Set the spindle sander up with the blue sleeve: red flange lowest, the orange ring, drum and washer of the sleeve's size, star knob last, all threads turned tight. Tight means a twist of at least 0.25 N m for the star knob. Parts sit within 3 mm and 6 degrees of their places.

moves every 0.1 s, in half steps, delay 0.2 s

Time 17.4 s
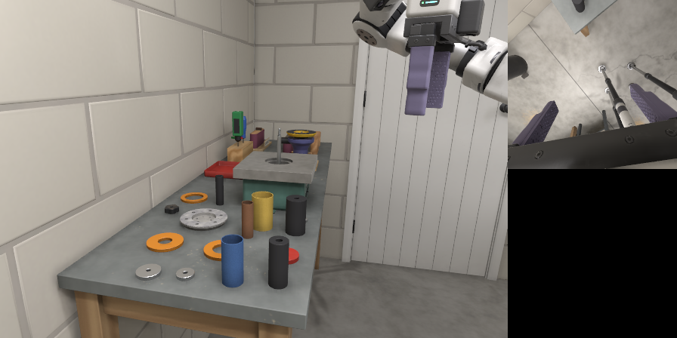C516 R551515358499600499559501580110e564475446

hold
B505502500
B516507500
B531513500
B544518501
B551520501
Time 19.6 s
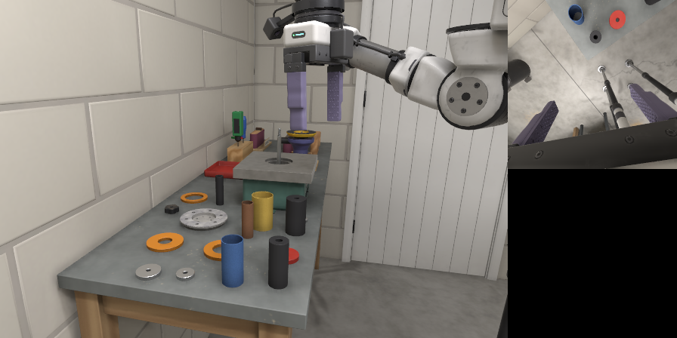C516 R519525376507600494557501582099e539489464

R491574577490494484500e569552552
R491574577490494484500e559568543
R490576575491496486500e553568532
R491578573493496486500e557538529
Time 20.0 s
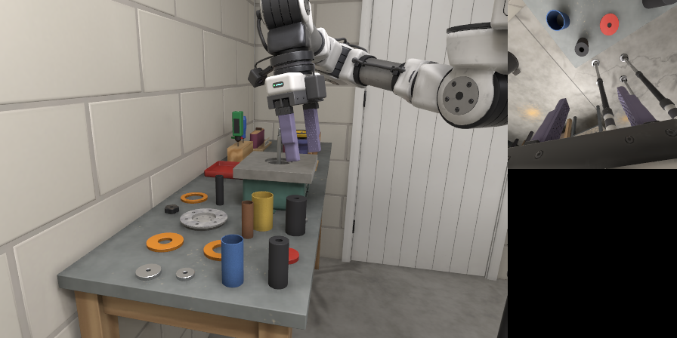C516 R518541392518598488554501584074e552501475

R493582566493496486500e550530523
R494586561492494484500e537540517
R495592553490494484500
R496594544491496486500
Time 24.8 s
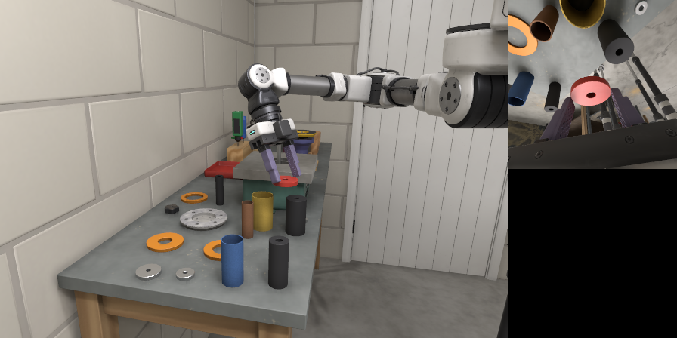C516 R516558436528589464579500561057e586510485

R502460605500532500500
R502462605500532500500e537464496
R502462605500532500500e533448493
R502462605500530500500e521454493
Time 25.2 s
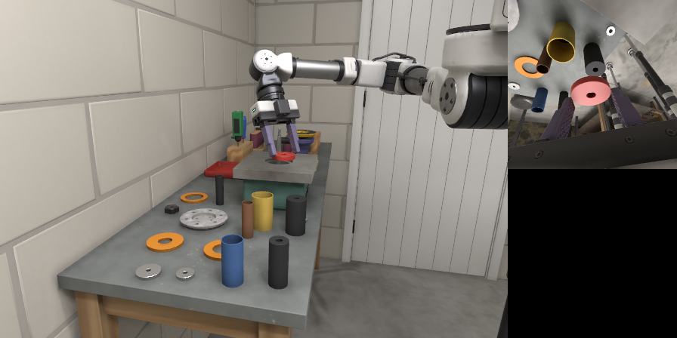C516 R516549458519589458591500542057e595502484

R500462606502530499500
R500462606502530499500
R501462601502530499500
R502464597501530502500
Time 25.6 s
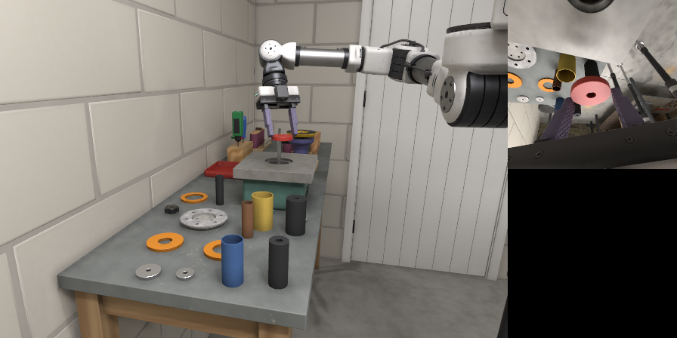C516 R516541479510589455598500522057e598496483

R501470584501524502500e489486498
R501478571500518500500e484486497
R500490555502510499500
R501502540
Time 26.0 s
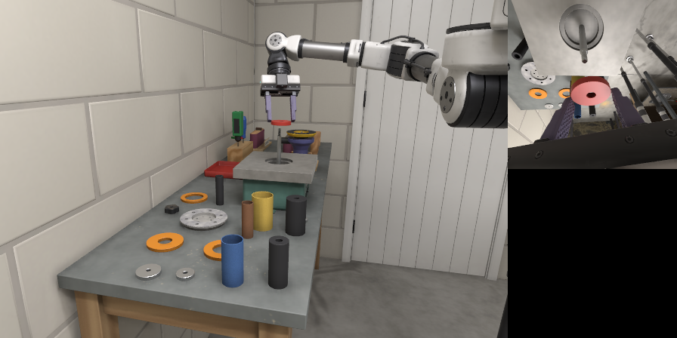C516 R517535497502589454600500504057e596493483

R501506521
R501504508500500500500
hold
hold
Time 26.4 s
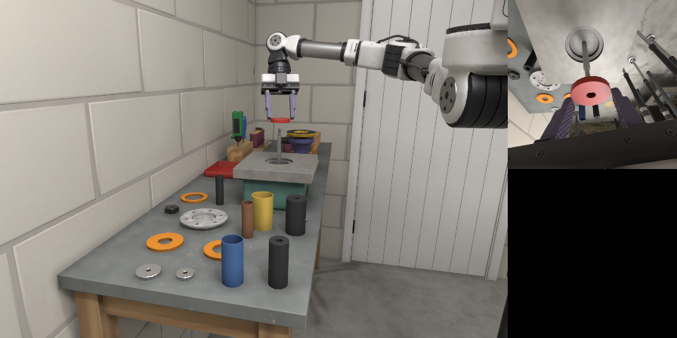C516 R517536503501589455600500502057e594494483

hold
R499502503
R498506507
R498514507
R499522504
R500526500
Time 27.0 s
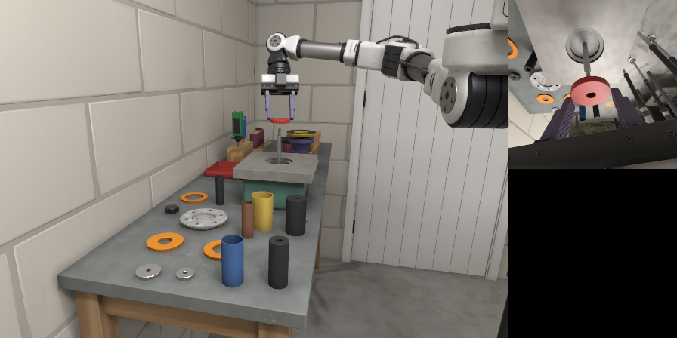C516 R517537503501589455600500502057e593495483

R500528500
R500534500
R500544500
R500556500e505522502
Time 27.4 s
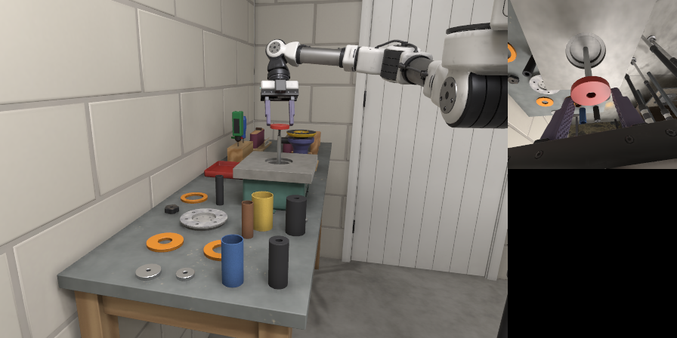C516 R517543504501589455600500502057e594498484

R501566502e503526503
R501572502e505532502
R500574500e505536502
R500566500e503530501
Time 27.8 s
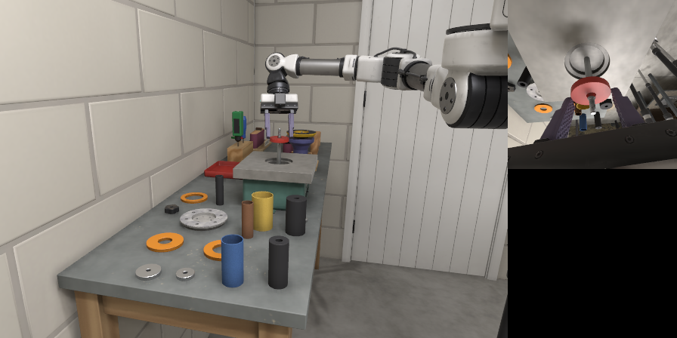C516 R517554504501589454600500502057e595504485

R500556500
R500540500
R501526502
R501512502
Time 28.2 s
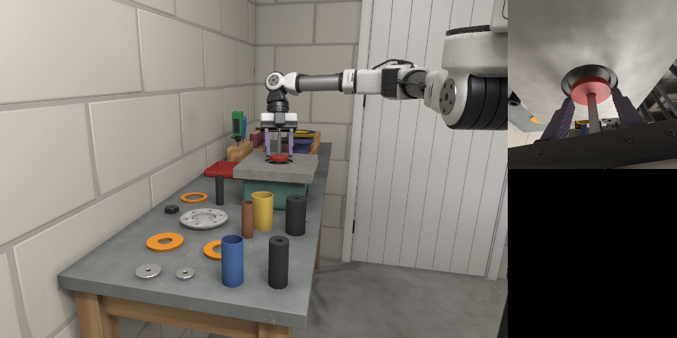C516 R517567504501589455600500502057e595509485

hold
hold
R500500500500500500510
R500500500500500500503
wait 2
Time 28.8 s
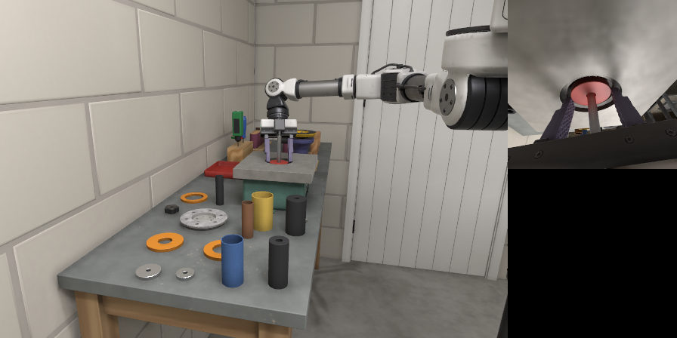C516 R517569504501589454600500502057e595510485

hold
hold
hold
R500472500
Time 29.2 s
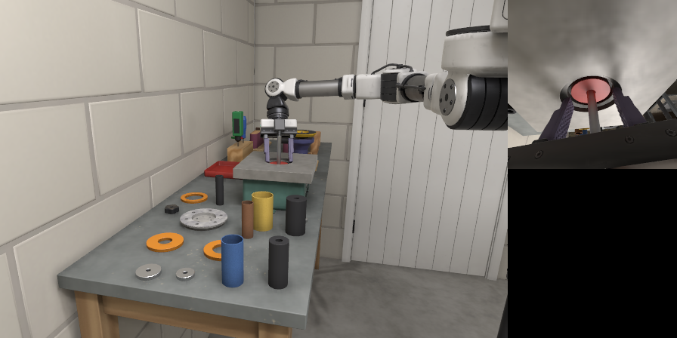C516 R517569504501589454600500502060e595510485

R500440500
R500410500e497454499
R501398497e497444497
R497392492500496500500e492442494
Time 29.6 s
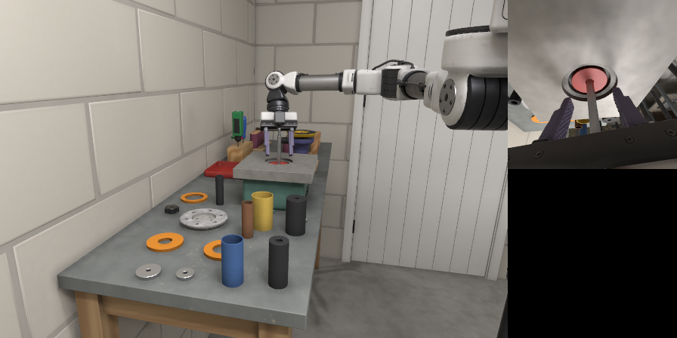C516 R517556504501589455600500502060e595506485

R493400479500488500540e485444493
R478434448500474500500e477454493
R468474418499462498500e471474495
R460506402499456498500e463494498
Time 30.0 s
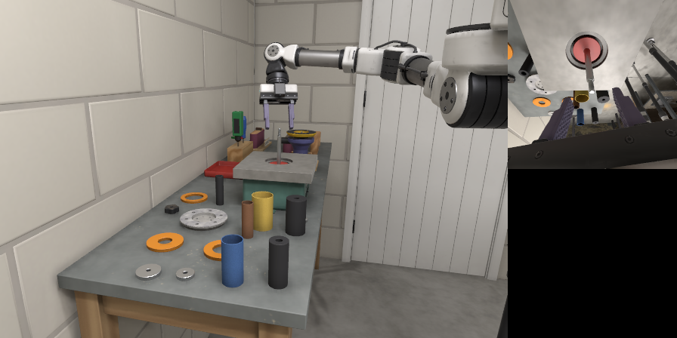C516 R514539497506589455599500514060e592494483

R457514400500456500500e458488495
R457516400498456501500e452476491
R460514402498456501500e446482491
R460516402500456500500e442498492
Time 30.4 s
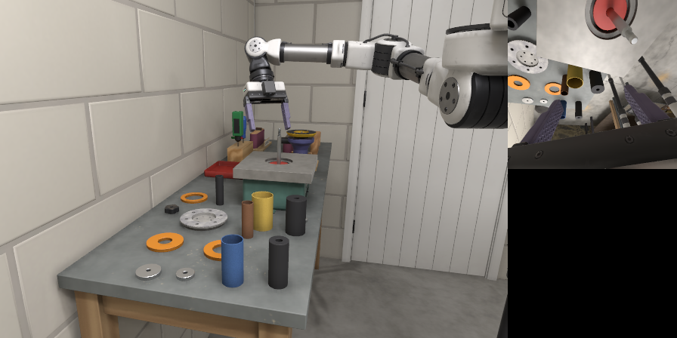C516 R507542479519589459591500541100e584491482

R458516402500456500500e435506491
R458516402500458500500e430506488
R458516402500458500500e425508484
R458516402500456500500e421508479
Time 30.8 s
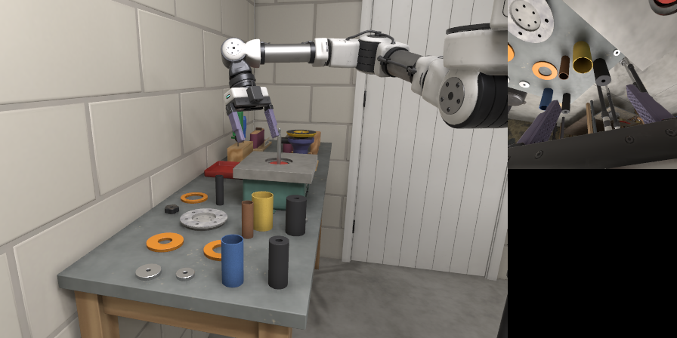C516 R498545457532589468572500569100e571491480

R457520405498456501500e419508473
R457526405498456501500e418496465
R458536409500458500500e415492457
R462550416500456500500e417506457
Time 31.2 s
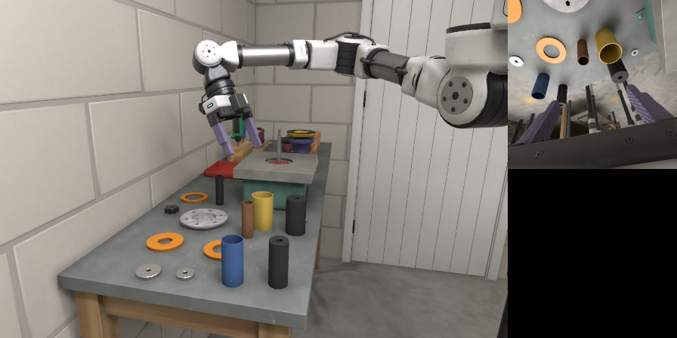C516 R490549440539589477551500586100e555492475

R466568427500456500500e425526460
R472584444500456500500
R479594458500458500500
R486596473498462501500e458552476
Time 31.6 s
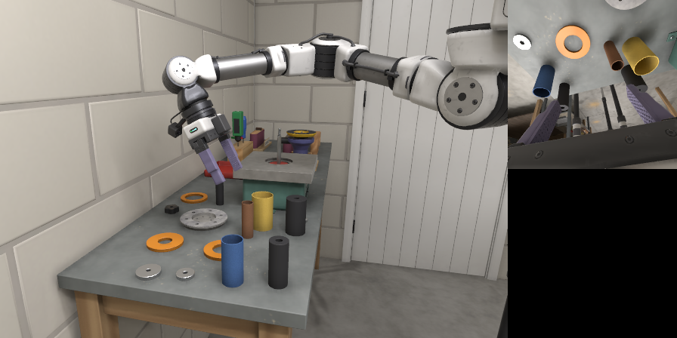C516 R483562424545589490522500598100e539496466

R491588486499466503500e471544483
R494572496501478502500e483532489
R497556499e492526494
R500532500
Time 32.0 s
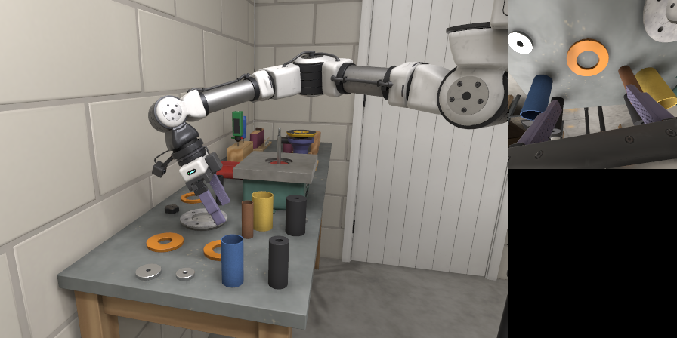C516 R481581420546589501498500600100e532505462

hold
hold
hold
hold
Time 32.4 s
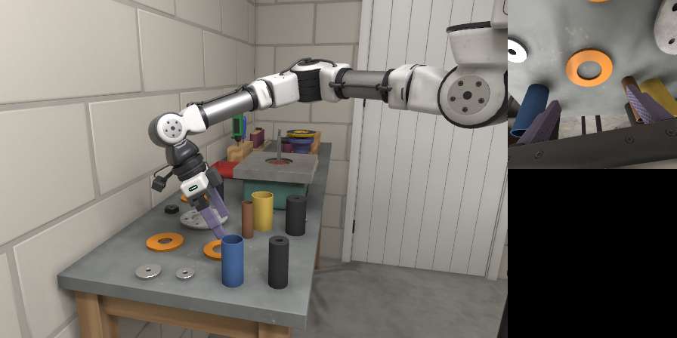C516 R481584420546589501498500600100e531507462

R501520502
R503538501
R503548501
R503542501
R503536501e494514496
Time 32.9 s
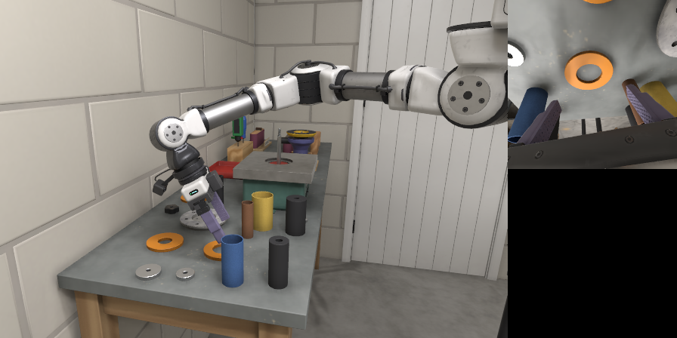C516 R482588421546589501498500600100e531511462

R500530500
R498522501
R500518500
hold
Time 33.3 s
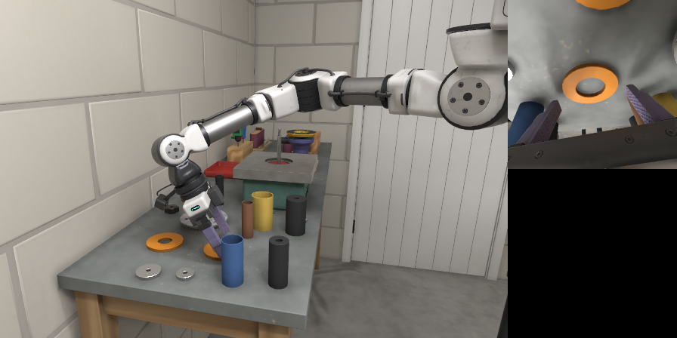C516 R482595421546589501498500600100e531514461

hold
R500500500
R500500500500500500460
R500500500500500500460
R500500500500500500460
hold
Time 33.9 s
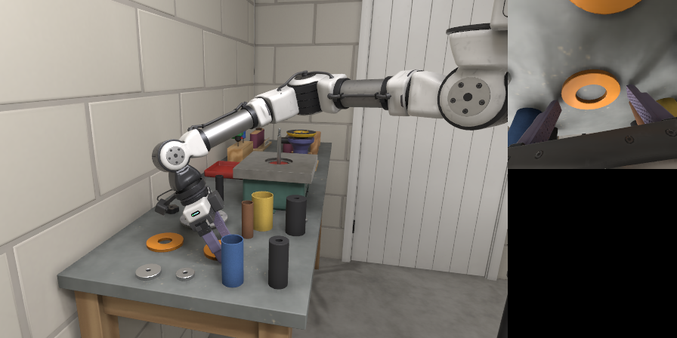C516 R482597421546589501498500600100e531515461

R500500500500500500460
R500500500500500500490
R500500500500500500490
R500500500500500500490
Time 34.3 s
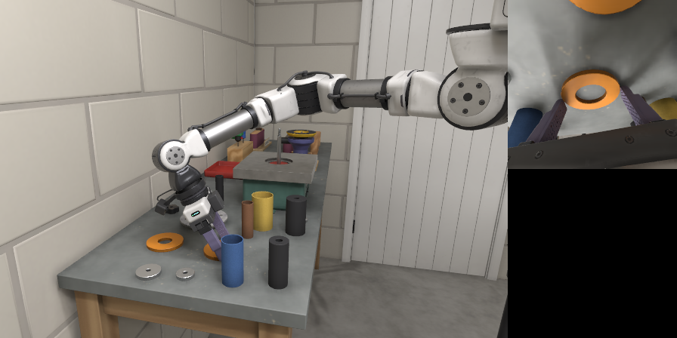C516 R482597421546589501498500600083e531515461

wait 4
R500476500
R500448500500498500500
R500416500500494500500e506450504
R501400502500488500500e508440504
R501388502500484500500e506434500
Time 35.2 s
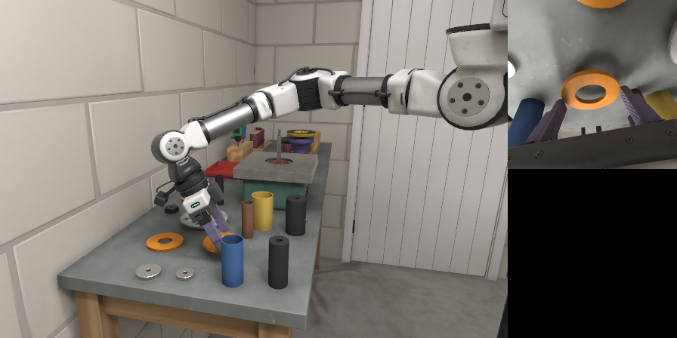C516 R482585421545589502495500600083e532510462

R501384502499482498500e506422494
R501382502499482498500e506410485
R499382503499482498500e509416484
R501384508500484500500e513432489
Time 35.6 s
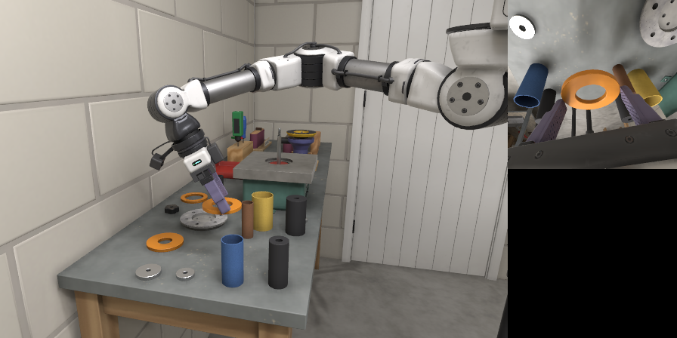C516 R482562421545589508483500598083e533494461

R501386516500484500500e516442492
R503390533500482500500e521444495
R504398547499482498500e527450499
R505414570499482498500e532462508
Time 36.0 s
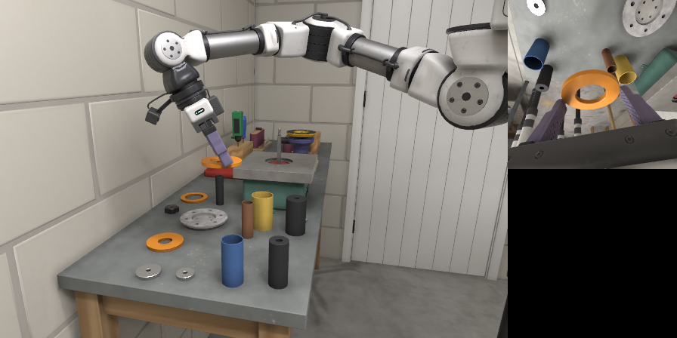C516 R482542425543589513472500596083e537481459

R507434588500482500500e537474515
R509462605502484499500e539486520
R509484613502484499500e540494524
R515500617502482499500e541500528
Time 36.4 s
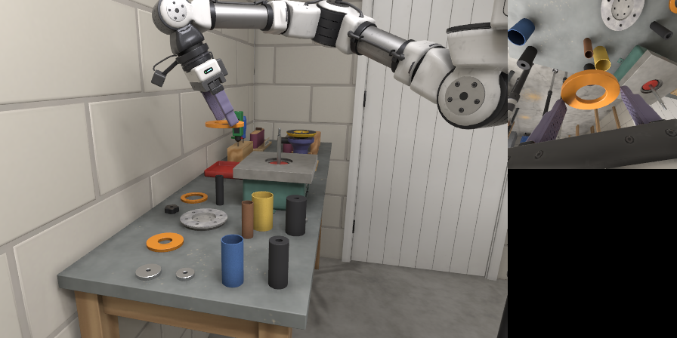C516 R483527445542589518460500592083e544475462

R520508618500482500500e544504529
R528510613500482500500e550504529
R536510610500482500500e555504530
R547508606502482499500e563502529
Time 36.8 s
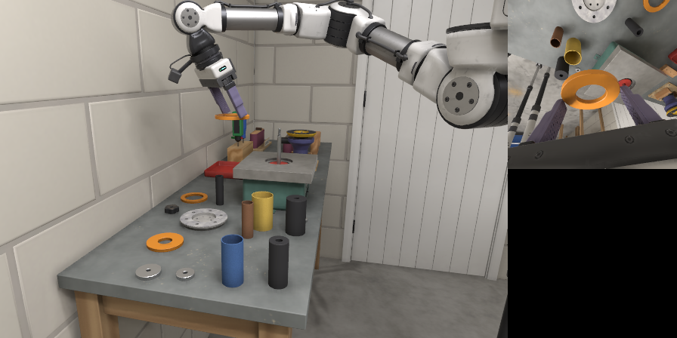C516 R487529465540589522450501587083e553476468

R556508601500484500500e569500529
R566510594500484500500e579496526
R573510589501482502500e584496524
R580510585502482499500e589498520
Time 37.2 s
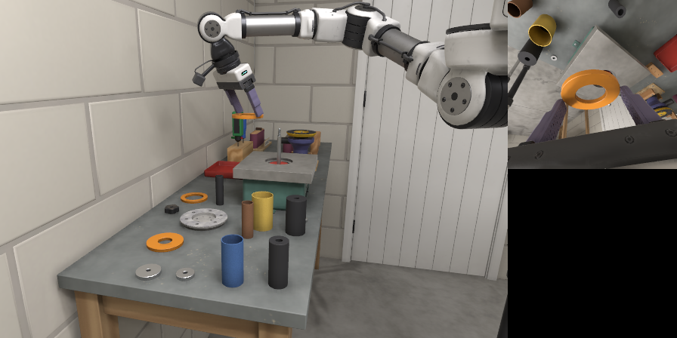C516 R498530486537589527440501580083e567476474

R581512580500484500500e588500516
R571532571500484500500e577510516
R558558558500486500500e562522515
R533584535e533536516
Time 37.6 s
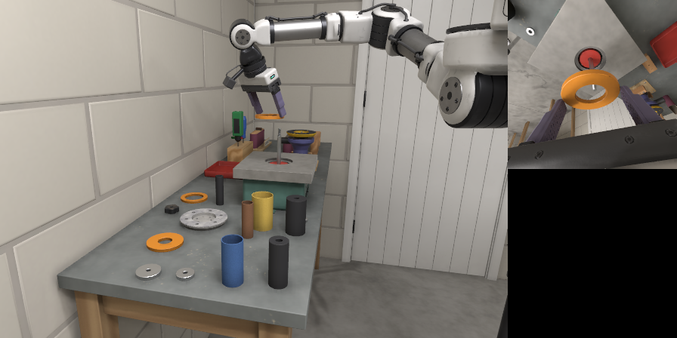C516 R513534502533589532430500572083e585476477

R513598514e510546518
R501594502e497544516
R500580500
R500562500
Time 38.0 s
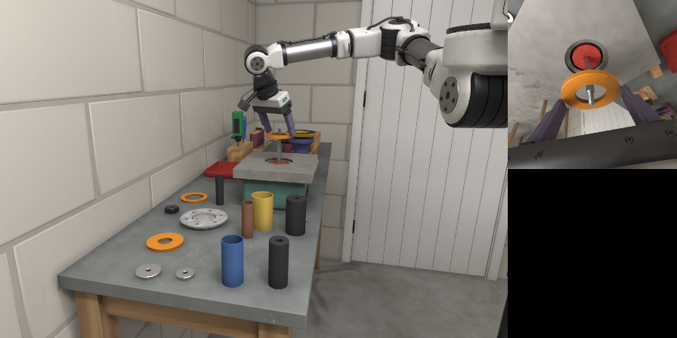C516 R518552507532589533428500569083e588484481

R500546500
R500526500
R499510498
hold
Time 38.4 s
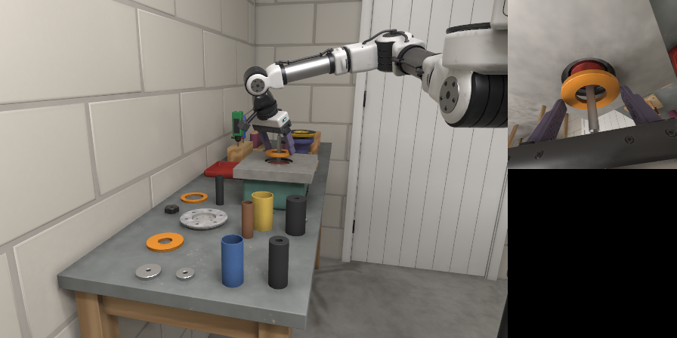C516 R518562507532589533428500569083e588490482

hold
hold
R500506500
R499512498
R499516498
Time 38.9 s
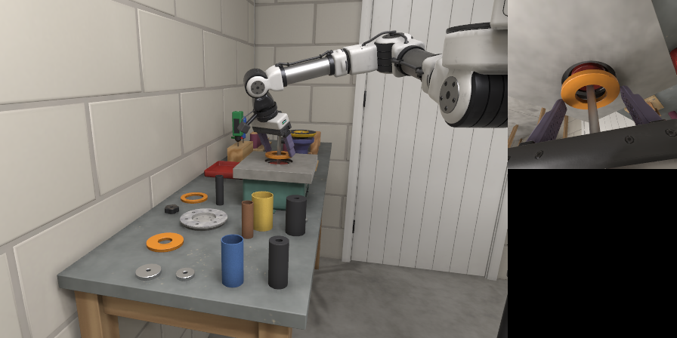C516 R518562507532589533428500569083e588490482

R500516500
R500516500
R500514500
R500508500
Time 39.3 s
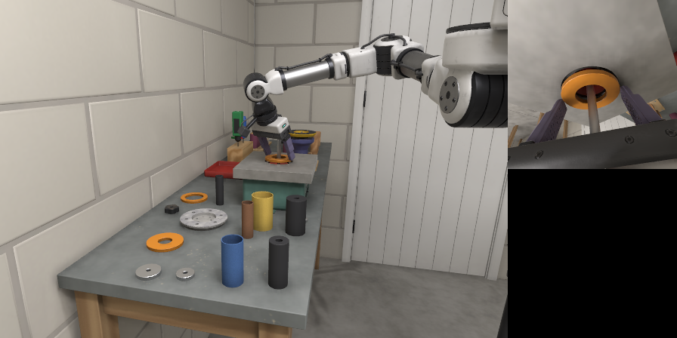C516 R518566507532589533428500569083e587492483

hold
R500500500
hold
hold
R500500500500500500510
R500500500500500500508
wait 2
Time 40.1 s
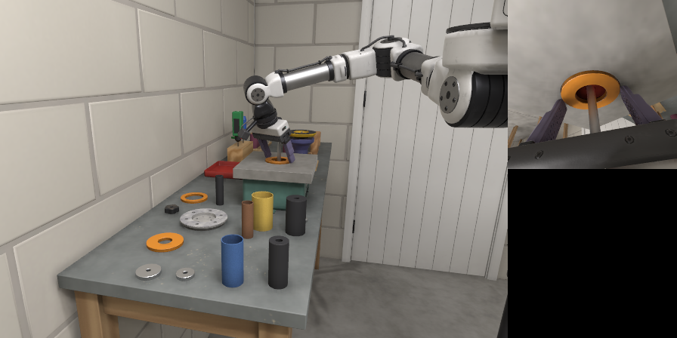C516 R518567507532589533428500569083e587493483

hold
hold
hold
hold
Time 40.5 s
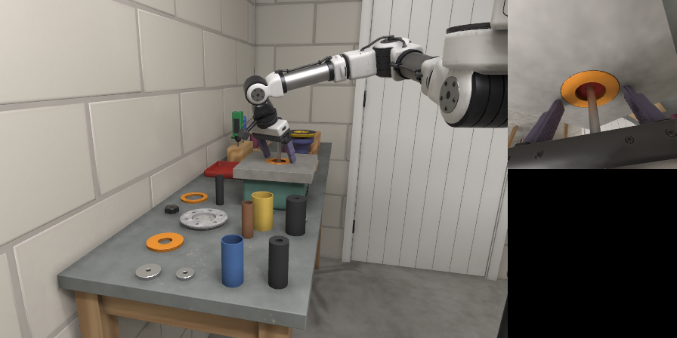C516 R518567507532589533428500569091e587493483

R500472500e502478495
R500442500e501464491
R499412498e506452487
R501400496500500500460e508454487
R499398485498500501460e509450484
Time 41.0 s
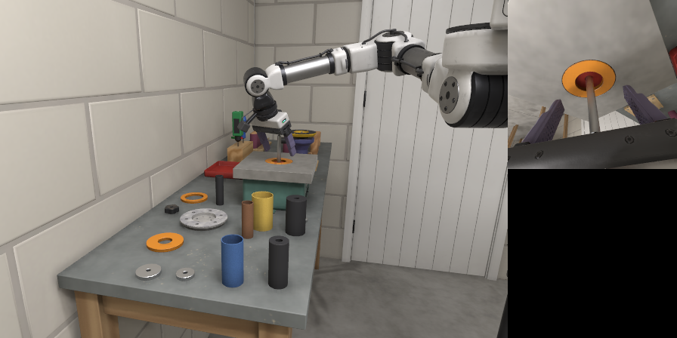C516 R518557506532589533428500569091e588487481

R497412467497500503460e509454484
R494452434494500506500e509474490
R493494405492500507472e508492497
R492520391490500508500e503506501
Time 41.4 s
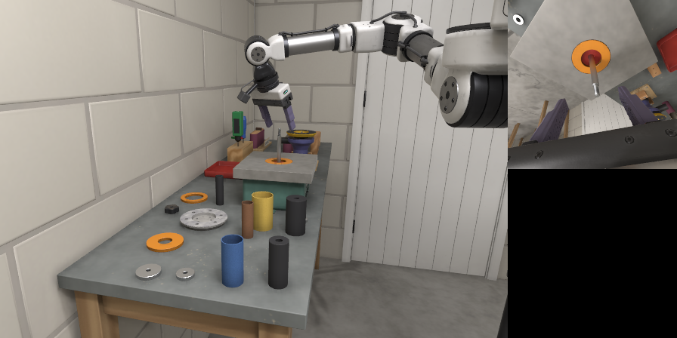C516 R517540500529590531428499569063e590478479

R489526389490500508500e499508503
R491528389490500508500e493512504
R491528389491500510500e489514506
R491528389489500510500e485514505
